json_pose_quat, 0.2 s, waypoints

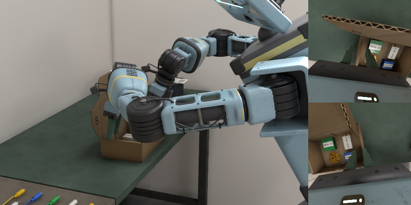R 559 -104 105, 40 2 -92, 2 -100 -1, 19. L 608 110 97, 23 -1 -97, 0 -100 1, 36. Base. Camera -56 1475 680, 34 -89 -30, -94 -35 -1
{"right": {"position": [0.559, -0.104, 0.105], "rotation": [0.009, -0.979, -0.008, -0.205], "gripper": 0.019}, "left": {"position": [0.608, 0.110, 0.097], "rotation": [0.005, 0.993, 0.001, 0.117], "gripper": 0.036}, "base": [0.000, 0.000, 0.000]}

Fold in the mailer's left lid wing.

{"right": {"position": [0.573, -0.112, 0.070], "rotation": [-0.001, -0.985, -0.004, -0.172], "gripper": 0.040}, "left": {"position": [0.600, 0.156, 0.127], "rotation": [0.096, 0.990, -0.003, 0.099], "gripper": 0.000}}
